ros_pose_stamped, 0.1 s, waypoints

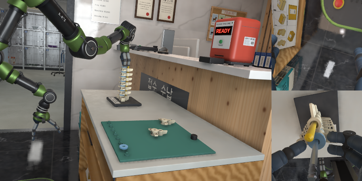R 613 206 980, 11 3 -99, -4 -100 -4, 31, tips 0 -25 129, 12 23 131, -12 24 131. L 165 227 548, 24 2 -97, -97 -7 -24, 126, tips 0 75 145, 12 -74 147, -12 -74 147. Base. Camera 172 -1076 1118, 38 90 -21, 93 -36 9
right_pose: {position: {x: 0.6130, y: 0.2057, z: 0.9799}, orientation: {x: -0.998, y: 0.020, z: -0.053, w: 0.017}}
right_gripper: {position: 0.0311}
right_thumb: {thumb_x: 0.0000, thumb_y: -0.0247, thumb_z: 0.1292}
right_index: {index_x: 0.0115, index_y: 0.0235, index_z: 0.1308}
right_middle: {middle_x: -0.0115, middle_y: 0.0235, middle_z: 0.1305}
left_pose: {position: {x: 0.1653, y: 0.2270, z: 0.5478}, orientation: {x: -0.728, y: 0.675, z: -0.084, w: 0.090}}
left_gripper: {position: 0.1261}
left_thumb: {thumb_x: 0.0000, thumb_y: 0.0752, thumb_z: 0.1454}
left_index: {index_x: 0.0115, index_y: -0.0741, index_z: 0.1465}
left_middle: {middle_x: -0.0115, middle_y: -0.0741, middle_z: 0.1465}
base: {forward: 0.0000, left: 0.0000, turn_left: 0.000}

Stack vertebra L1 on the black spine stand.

right_pose: {position: {x: 0.6131, y: 0.2054, z: 0.9880}, orientation: {x: -0.998, y: 0.023, z: -0.054, w: 0.017}}
right_gripper: {position: 0.0314}
right_thumb: {thumb_x: 0.0000, thumb_y: -0.0248, thumb_z: 0.1291}
right_index: {index_x: 0.0115, index_y: 0.0236, index_z: 0.1309}
right_middle: {middle_x: -0.0115, middle_y: 0.0239, middle_z: 0.1304}
left_pose: {position: {x: 0.1652, y: 0.2263, z: 0.5480}, orientation: {x: -0.726, y: 0.676, z: -0.085, w: 0.093}}
